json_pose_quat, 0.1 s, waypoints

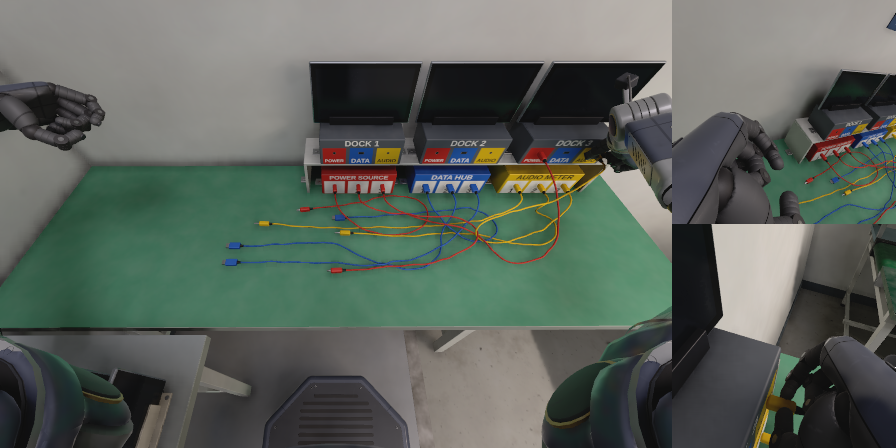R 645 -651 948, 46 -1 -89, -4 -100 -1, 1, tips 16 36 106, 19 58 109, 6 45 62, -10 43 56, -22 42 51. L 479 385 1140, -16 -81 -56, -98 19 0, 12, tips 18 -28 107, 17 -66 108, 6 -43 74, -10 -40 66, -21 -39 59. Base. Head 0 54. Camera 107 0 1408, 59 0 -81, 0 -100 0
{"right": {"position": [0.645, -0.651, 0.948], "rotation": [0.000, -0.972, 0.019, -0.235], "gripper": 0.001, "thumb": [0.016, 0.036, 0.106], "index": [0.019, 0.058, 0.109], "middle": [0.006, 0.045, 0.062], "ring": [-0.010, 0.043, 0.056], "little": [-0.022, 0.042, 0.051]}, "left": {"position": [0.479, 0.385, 1.140], "rotation": [0.364, 0.563, -0.680, 0.298], "gripper": 0.012, "thumb": [0.018, -0.028, 0.107], "index": [0.017, -0.066, 0.108], "middle": [0.006, -0.043, 0.074], "ring": [-0.010, -0.040, 0.066], "little": [-0.021, -0.039, 0.059]}, "base": [0.000, 0.000, 0.000], "head": [0.002, 0.942]}

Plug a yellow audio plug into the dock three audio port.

{"right": {"position": [0.646, -0.651, 0.948], "rotation": [0.002, -0.972, 0.013, -0.237], "gripper": 0.000, "thumb": [0.018, 0.043, 0.102], "index": [0.020, 0.051, 0.104], "middle": [0.006, 0.044, 0.063]}, "left": {"rotation": [0.362, 0.564, -0.680, 0.298], "index": [0.018, -0.066, 0.108], "middle": [0.006, -0.044, 0.074], "little": [-0.021, -0.040, 0.059]}, "head": [-0.001, 0.940]}
